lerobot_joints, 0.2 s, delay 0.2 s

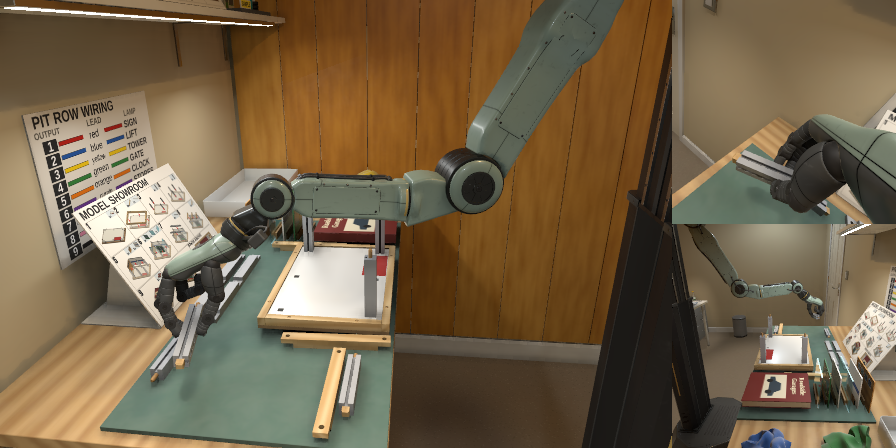R joints -18 23 72 9 -50 5, 723 263 131, 7 23 -97, 96 23 13, 18, tips 20 37 148, 31 74 150, 8 75 150, -13 52 68. Torso joints 843. Base. Camera 329 914 581, 19 -92 -36, -98 -19 -3
{"j1.pos": -17.7, "j2.pos": 23.2, "j3.pos": 72.3, "j4.pos": 8.5, "j5.pos": -50.5, "j6.pos": 4.8, "grip.pos": 16, "thumb_x.pos": 19.7, "thumb_y.pos": 37.4, "thumb_z.pos": 148.2, "index_x.pos": 30.9, "index_y.pos": 74.4, "index_z.pos": 149.8, "middle_x.pos": 8.4, "middle_y.pos": 75.0, "middle_z.pos": 149.5, "ring_x.pos": -13.3, "ring_y.pos": 52.2, "ring_z.pos": 67.5, "t1.pos": 842.7, "forward.pos": 0.0, "left.pos": 0.0, "turn_left.pos": 0.0}

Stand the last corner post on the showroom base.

{"j1.pos": -16.1, "j2.pos": 17.7, "j3.pos": 90.4, "j4.pos": 8.6, "j5.pos": -57.3, "j6.pos": -10.7, "grip.pos": 3, "thumb_x.pos": 23.6, "thumb_y.pos": 64.3, "thumb_z.pos": 138.2, "index_x.pos": 29.0, "index_y.pos": 60.4, "index_z.pos": 144.8, "middle_x.pos": 7.5, "middle_y.pos": 62.2, "middle_z.pos": 143.7, "ring_x.pos": -13.3, "ring_y.pos": 51.6, "ring_z.pos": 67.5, "t1.pos": 842.8, "forward.pos": 0.0, "left.pos": 0.0, "turn_left.pos": 0.0}
